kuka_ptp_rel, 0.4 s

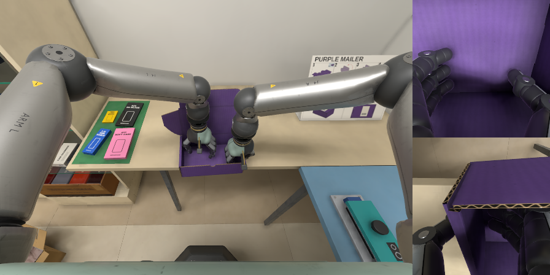R joints 101 26 -114 110 -72 -6 79, 496 -132 22, 13 -8 -99, -7 99 -9, 16, tips 0 -18 143, 23 15 145, 0 15 145, -23 15 144. L joints 100 9 -116 87 -66 12 76, 535 24 18, -1 -1 -100, 4 100 -1, 73, tips 0 44 144, 23 -43 146, 0 -47 146, -23 -44 146. Torso joints 672. Base. Head 0 50. Camera 130 -1 593, 64 0 -77, 0 -100 0

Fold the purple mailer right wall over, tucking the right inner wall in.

R: PTP_REL {A1 -0.08, A2 -0.46, A3 -0.13, A4 -0.19, A5 -0.33, A6 -0.17, A7 0.44}
R: GRIP(21.7)
R: SET_thumb({thumb_x 0.0, thumb_y -8.2, thumb_z 2.5})
R: SET_index({index_x 0.0, index_y 0.3, index_z 2.0})
R: SET_middle({middle_x 0.0, middle_y 0.3, middle_z 2.0})
R: SET_ring({ring_x 0.0, ring_y 2.3, ring_z 3.2})
L: PTP_REL {A1 -0.11, A2 -0.02, A3 -0.06, A4 -0.05, A5 0.09, A6 -0.08, A7 -0.02}
L: GRIP(71.1)
SET_torso({t1 1.2})
